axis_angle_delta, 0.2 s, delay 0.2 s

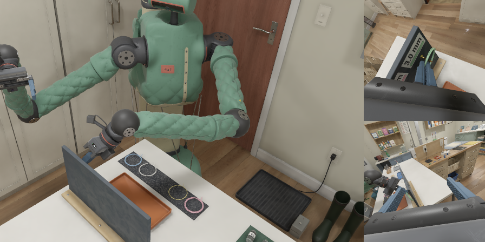R 585 -662 1183, 95 18 -24, 17 -98 -3, 110. L 734 -473 1008, -1 -69 -72, -67 54 -51, 2. Camera 1564 -424 1799, -76 25 -60, 26 96 8

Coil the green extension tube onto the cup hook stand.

right position: 0.0 0.0 0.0; rotation: -0.53 -0.83 0.14 0.1
left position: -0.4 0.3 -0.7; rotation: 0.52 0.80 0.30 0.1; gripper: 2.1
